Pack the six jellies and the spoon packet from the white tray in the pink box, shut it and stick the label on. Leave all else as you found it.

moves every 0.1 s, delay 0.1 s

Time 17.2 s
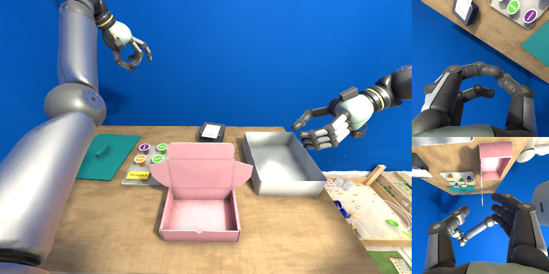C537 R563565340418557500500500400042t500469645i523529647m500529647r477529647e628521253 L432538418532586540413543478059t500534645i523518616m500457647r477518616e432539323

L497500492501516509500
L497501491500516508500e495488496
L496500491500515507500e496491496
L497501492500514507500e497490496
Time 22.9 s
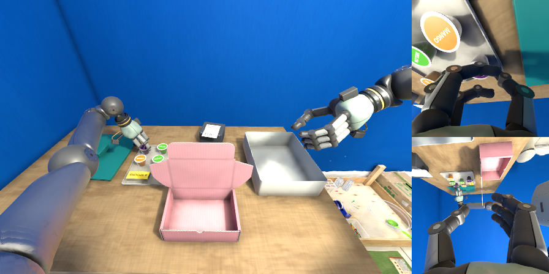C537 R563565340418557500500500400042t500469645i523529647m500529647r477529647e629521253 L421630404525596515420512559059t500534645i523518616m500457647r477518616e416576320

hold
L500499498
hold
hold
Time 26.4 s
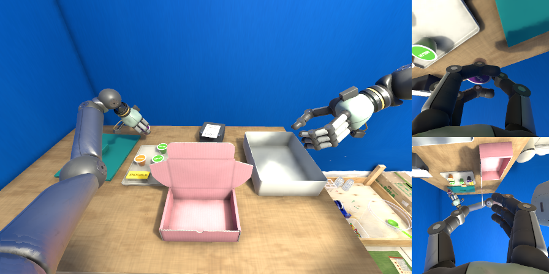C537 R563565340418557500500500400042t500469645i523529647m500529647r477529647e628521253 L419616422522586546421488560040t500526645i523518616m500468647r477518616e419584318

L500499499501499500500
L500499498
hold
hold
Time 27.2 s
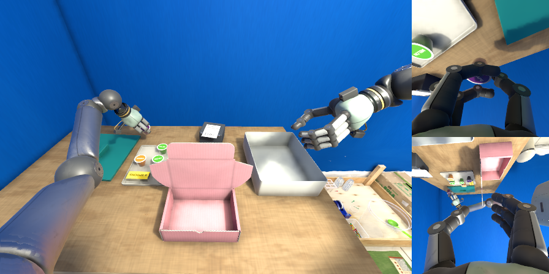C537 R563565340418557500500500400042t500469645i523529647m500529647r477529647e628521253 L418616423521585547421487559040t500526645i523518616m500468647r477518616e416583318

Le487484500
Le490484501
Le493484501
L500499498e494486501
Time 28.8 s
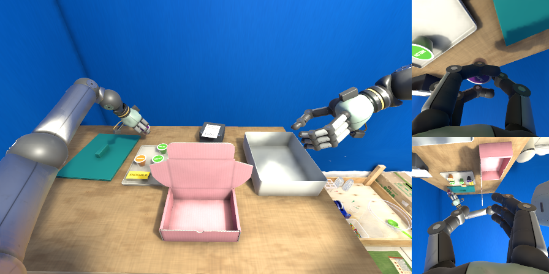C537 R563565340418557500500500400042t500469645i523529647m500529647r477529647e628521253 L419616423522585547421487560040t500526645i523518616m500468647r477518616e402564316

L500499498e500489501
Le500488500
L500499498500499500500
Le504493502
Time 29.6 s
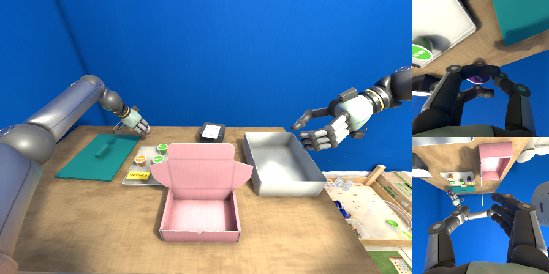C537 R563566340418557500500500400042t500469645i523529647m500529647r477529647e629521253 L418616423521586547420487559040t500526645i523518616m500468647r477518616e400558315

Re498500503 L504496477499502500500e479502488
L505494464499502500500e466504481
L507493454498503500500
L508492448497503500500
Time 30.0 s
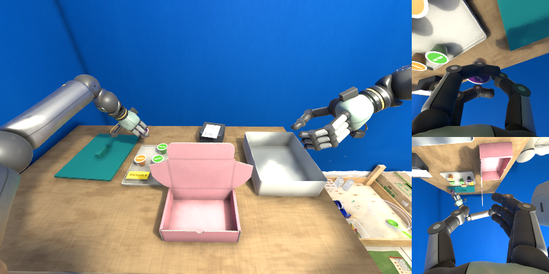C537 R563565340418557500500500400042t500469645i523529647m500529647r477529647e628521253 L420614411522586545422488561040t500526645i523518616m500468647r477518616e390559309

L509491447496503500500
L510491448496504500500e475492476
L510492447496504500500e475485474
L509491447496504500500e477486474
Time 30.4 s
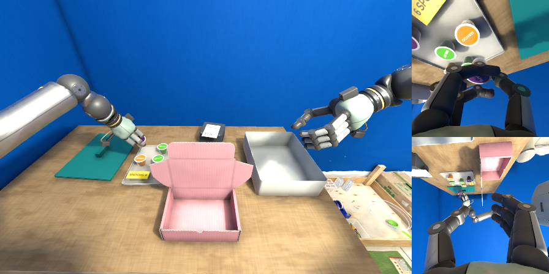C537 R563565340418557500500500400042t500469645i523529647m500529647r477529647e628521253 L424611389524588540425490566040t500526645i523518616m500468647r477518616e377558297

L509491446496504499500e482486475
L509492447496503499500e484489476
L510491447497503500500e485495477
L510491447497504500500e488498479
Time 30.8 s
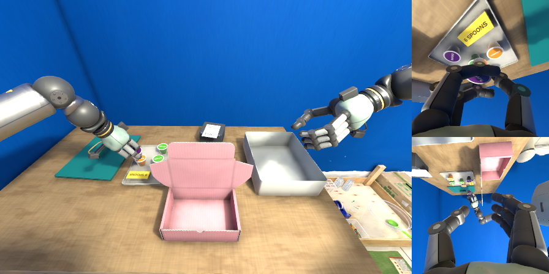C537 R563565340418557500500500400042t500469645i523529647m500529647r477529647e628521254 L428607367526590535428494569040t500526645i523518616m500468647r477518616e367553285

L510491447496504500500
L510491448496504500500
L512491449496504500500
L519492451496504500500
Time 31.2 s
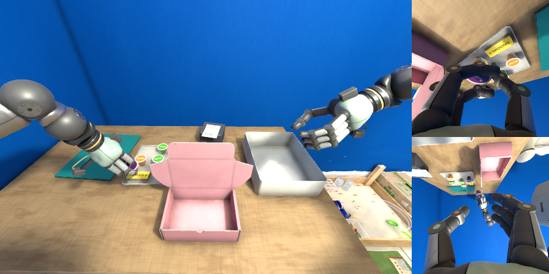C537 R563565340418557500500500400042t500469645i523529647m500529647r477529647e628521254 L433604344527592530432496573040t500526645i523518616m500468647r477518616e362553275

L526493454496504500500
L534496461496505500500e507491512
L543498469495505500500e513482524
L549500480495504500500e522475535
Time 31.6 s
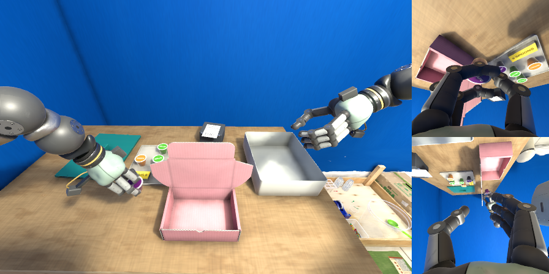C536 R563565340418557500500500400042t500469645i523529647m500529647r477529647e628521254 L445603326528593523437500577039t500526645i523518616m500469647r477518616e362551275

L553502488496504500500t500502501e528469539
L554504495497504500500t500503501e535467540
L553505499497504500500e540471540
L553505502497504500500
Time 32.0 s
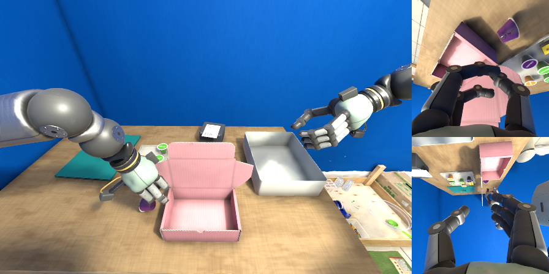C537 R563565340418557500500500400042t500469645i523529647m500529647r477529647e628521254 L468604321529595516441504581036t500525645i523518616m500472646r477518616e374538290

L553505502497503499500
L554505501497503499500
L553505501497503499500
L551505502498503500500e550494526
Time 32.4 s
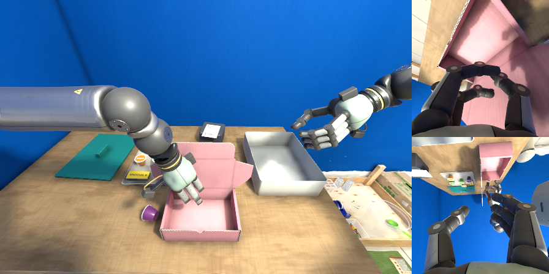C537 R563565340418557500500500400042t500469645i523529647m500529647r477529647e628521254 L491607322529595509445509583036t500526645i523518616m500472646r477518616e394532307

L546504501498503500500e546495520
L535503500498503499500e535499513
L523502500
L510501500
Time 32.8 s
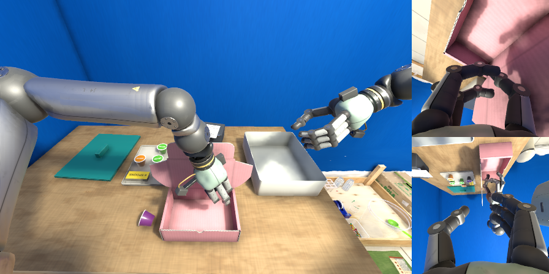C537 R563565340418557500500500400042t500469645i523529647m500529647r477529647e628521253 L508609323529595505449512585036t500526645i523518616m500472646r477518616e413530316

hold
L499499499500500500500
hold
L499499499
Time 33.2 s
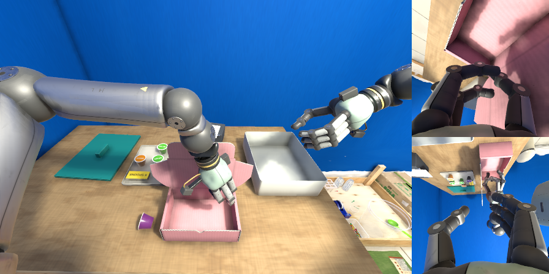C537 R563565340418557500500500400042t500469645i523529647m500529647r477529647e628521253 L511609323530595505449512585036t500526645i523518616m500472646r477518616e416530317

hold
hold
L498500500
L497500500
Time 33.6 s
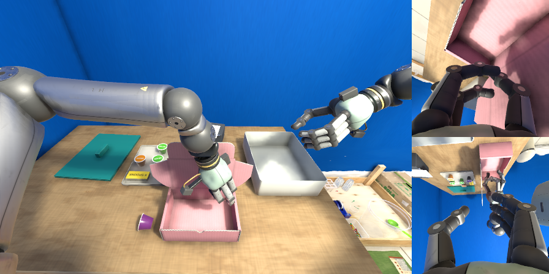C537 R563565340418557500500500400042t500469645i523529647m500529647r477529647e628521253 L510609323530595505449512585036t500526645i523518616m500472646r477518616e416530317

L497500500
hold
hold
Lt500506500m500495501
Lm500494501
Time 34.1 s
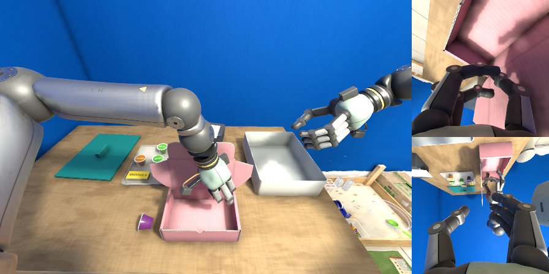C537 R563565340418557500500500400042t500469645i523529647m500529647r477529647e628521253 L510609323530595505449512585036t500526645i523518616m500472646r477518616e415530317

Lt500506500m500494501
Lt500505500m500495500
Lm500496500
Lm500496500
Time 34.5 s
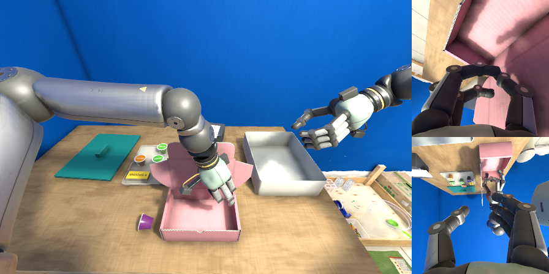C537 R563565340418557500500500400042t500469645i523529647m500529647r477529647e628521253 L510609323530595505449512585049t500532645i523518616m500466647r477518616e415530317

Lm500496500
Lm500496500
hold
Lm500497500
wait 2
L490500498501502498500
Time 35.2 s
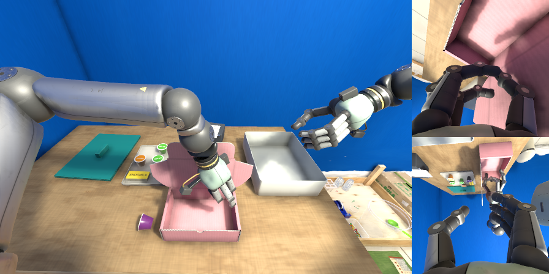C537 R563565340418557500500500400042t500469645i523529647m500529647r477529647e628521253 L510609323530595505449512585058t500534645i523518616m500459647r477518616e415530317

L479502497502504496500
L466504496503507493500
L456505494504509491500
L450507493505510490500
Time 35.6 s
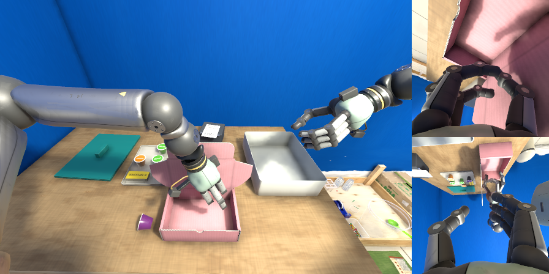C537 R563565340418557500500500400042t500469645i523529647m500529647r477529647e628521253 L502610323535593505455512588058t500534645i523518616m500458647r477518616e403534313

L449507493505511490500
L449507493505511490500e437527445
L449507494505511490500e443526438
L449507494504511489500e452526434
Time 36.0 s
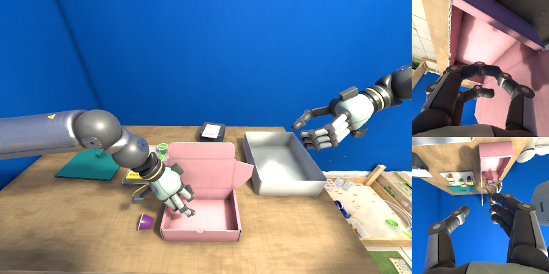C537 R563565340418557500500500400042t500469645i523529647m500529647r477529647e628521253 L481613320550587506471511595058t500534645i523518616m500458647r477518616e375546294

L449508493504511489500
L449508494505511490500
L449507494505511490500
L452507494505510491500
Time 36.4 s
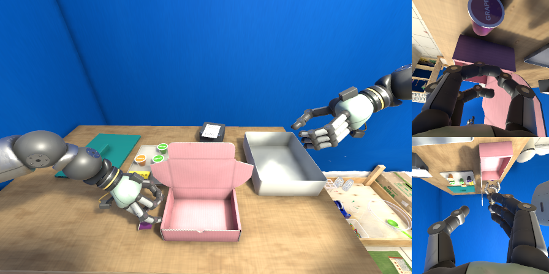C537 R563565340418557500500500400042t500469645i523529647m500529647r477529647e628521254 L460617318564577503488507599058t500534645i523518616m500458647r477518616e358557265

L457506495505509491500
L468504496503508493500
L479503497502505496500
L490501498
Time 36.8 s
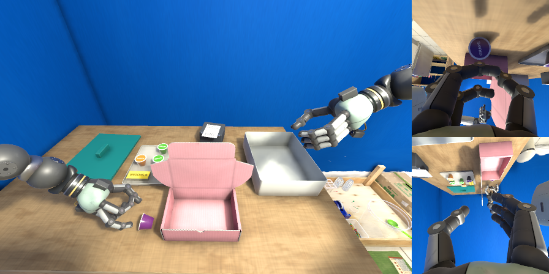C536 R563565340418557500500500400042t500469645i523529647m500529647r477529647e629521254 L442619316574568498501501600058t500534645i523518616m500458647r477518616e355561249

L497500499500501500500
hold
hold
hold
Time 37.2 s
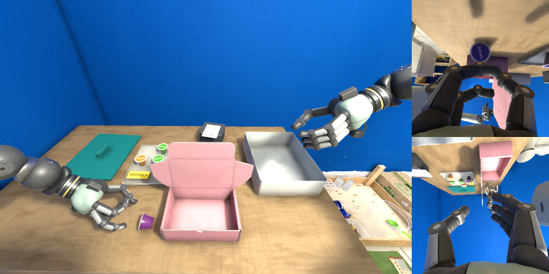C537 R563565340418557500500500400042t500469645i523529647m500529647r477529647e628521254 L439619316575567497504500600058t500534645i523518616m500458647r477518616e354561248

hold
L501499498
L502499498
hold
hold
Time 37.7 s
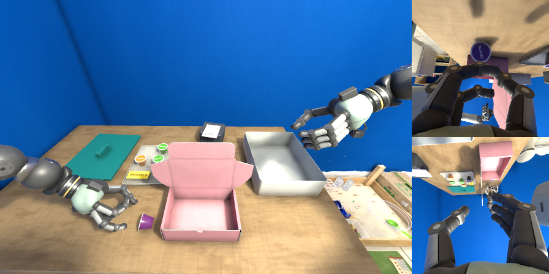C537 R563565340418557500500500400042t500469645i523529647m500529647r477529647e628521254 L439619315574567497504500600058t500534645i523518616m500458647r477518616e354561248

hold
L504508500
L508517501
L512524501
L515525500
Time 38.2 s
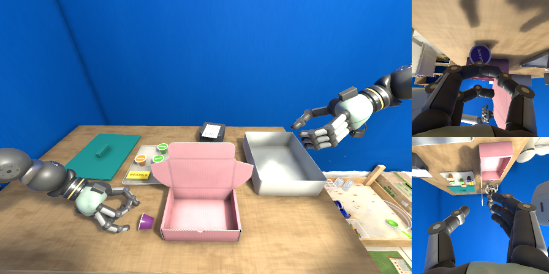C536 R563565340418557500500500400042t500469645i523529647m500529647r477529647e628521254 L441623316574567497504500600058t500534645i523518616m500458647r477518616e354561250

L515521499
L512514498
L507507498
hold
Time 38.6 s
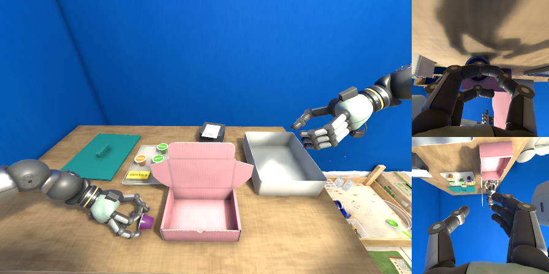C537 R563565340418557500500500400042t500469645i523529647m500529647r477529647e628521254 L447632316574567497504501600058t500534645i523518616m500458647r477518616e355561255

hold
Lm500499499
Lt500493500m500506500
Lm500506500r500499500
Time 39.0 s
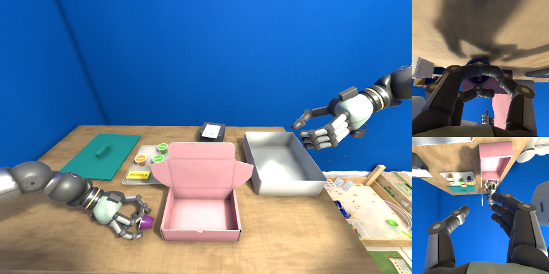C537 R563565340418557500500500400042t500469645i523529647m500529647r477529647e628521254 L447633316574567497504500600058t500534645i523518616m500458647r477519616e355561255

Lm500505500
Lt500496500m500505500
Lm500505500
hold
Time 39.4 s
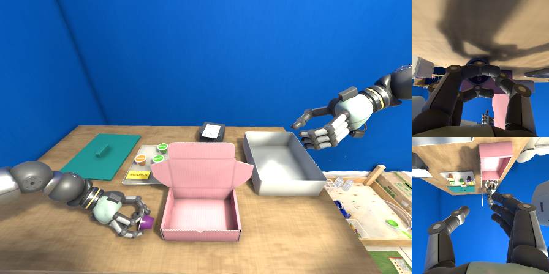C537 R563565340418557500500500400042t500469645i523529647m500529647r477529647e628521254 L447633316574567497504500600045t500527645i523518616m500465647r477518616e355561255

Lm500505500r500501500
Lt500498499
Lt500497499m500504500
Lt500496499
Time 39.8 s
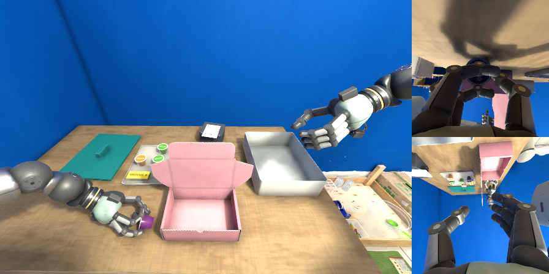C537 R563565340418557500500500400042t500469645i523529647m500529647r477529647e628521254 L447633316574567497504500600042t500527645i523518616m500467647r477519616e355561255

Lt500496498
Lt500495498m500504499
hold
L500498499
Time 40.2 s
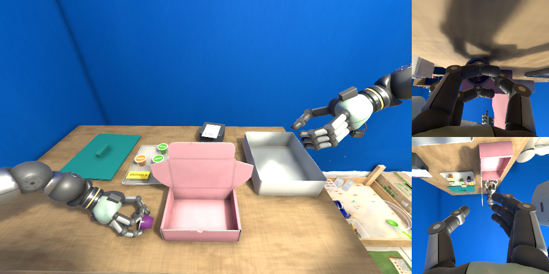C537 R563565340418557500500500400042t500469645i523529647m500529647r477529647e628521254 L447633316574567497504500600040t500525644i523518616m500467648r477519616e355561255

L500489499
L501478499
L504466500
L508459500501500502500
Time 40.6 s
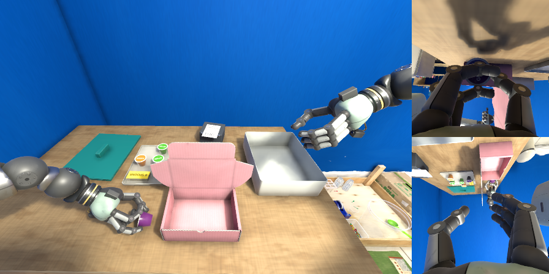C537 R563565340418557500500500400042t500469645i523529647m500529647r477529647e628521254 L447627316574567497504500600040t500525644i523518616m500467647r477519616e355560254

L510468500501500509500
L511480500500500516500
L512488501500499519500
L513490501500499519500e514482543
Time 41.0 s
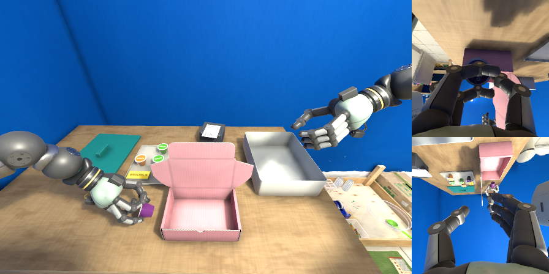C536 R563565340418557500500500400042t500469645i523529647m500529647r477529647e628521254 L451615316563578498503500600040t500525644i523518616m500467647r477519616e356558259

L514490500500500519500
L515490500501500519500
L516492500501499519500
L517493500501499519500e538466550
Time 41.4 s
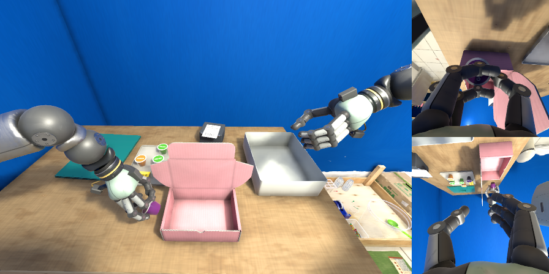C537 R563566340418557500500500400042t500469645i523529647m500529647r477529647e628521254 L457612317538592499502500600040t500525644i523518616m500467647r477519616e364550278

L517494501500500518500e545458545
L517495501500500518500e550452538
L517495500500499519500e558450533
L517496500501499519500e565451527
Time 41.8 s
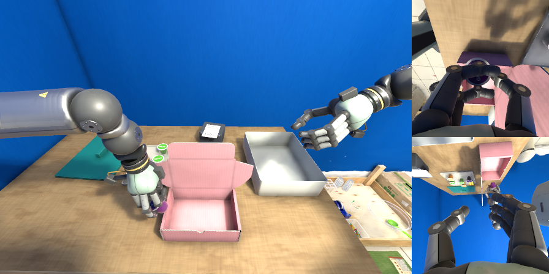C537 R563565340418557500500500400042t500469645i523529647m500529647r477529647e628521254 L463610317511599499501501600040t500525644i523518616m500467647r477519616e382532297

L517497500501500519500e570453520
L517498500500500519500e574457513
L517498500500499518500e577463505
L517499501501499518500e579469499
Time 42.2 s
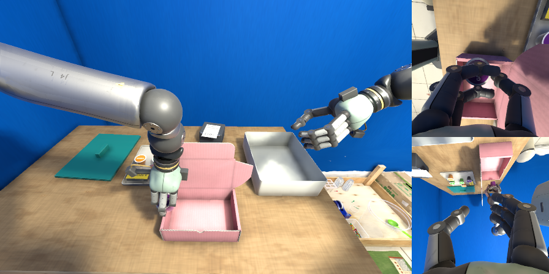C537 R563565340418557500500500400042t500469645i523529647m500529647r477529647e628521254 L470610318482598499500501600040t500525644i523518616m500467647r477519616e411512306

L516499501501500518500e577477495
L514500501501500516500e571486492
L511500500501500512500e555493491
L506500499500500508500e537498493
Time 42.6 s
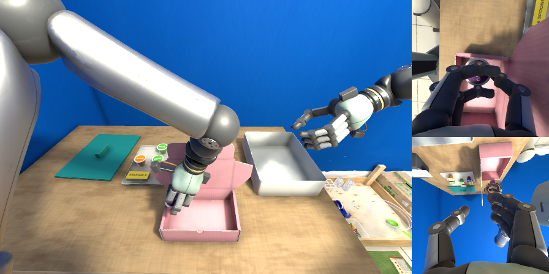C537 R563565340418557500500500400042t500469645i523529647m500529647r477529647e628521254 L476610319458591500499500600040t500525644i523518616m500467647r477519616e443501304

L502499499500500504500e520500496
hold
hold
hold
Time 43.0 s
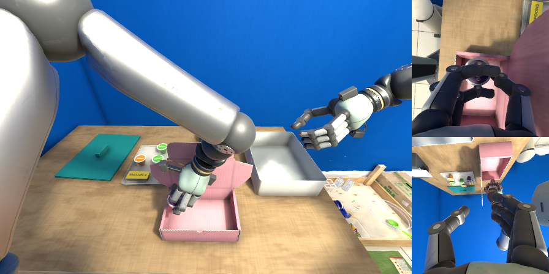C537 R563565340418557500500500400042t500469645i523529647m500529647r477529647e628521254 L477609319453588500499500600040t500525644i523518616m500467647r477519616e453500302

hold
hold
L498500499
L497500499
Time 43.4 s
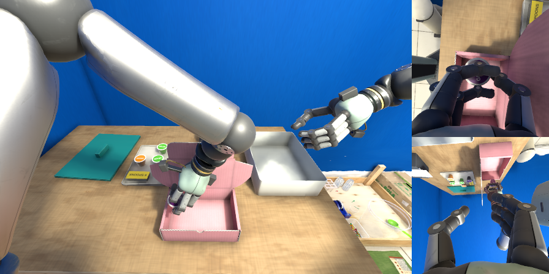C537 R563565340418557500500500400042t500469645i523529647m500529647r477529647e628521254 L477609319453588500499500600040t500525644i523518616m500467647r477519616e453500302

hold
hold
hold
L499508499
L498517499
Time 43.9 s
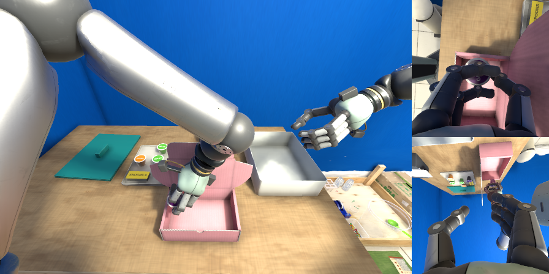C537 R563565340418557500500500400042t500469645i523529647m500529647r477529647e628521254 L477609319453588500499500600040t500525644i523518616m500467647r477519616e453500302

L498527500
L498533500
L498532499
L499528499
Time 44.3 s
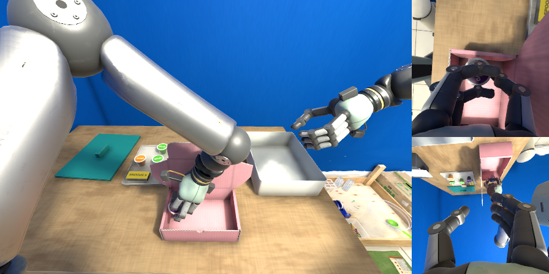C537 R563565340418557500500500400042t500469645i523529647m500529647r477529647e628521254 L477620319453588500499500600040t500525644i523518616m500467647r477519616e455507307

L499521499e509514507
L499514499
L499507499
hold
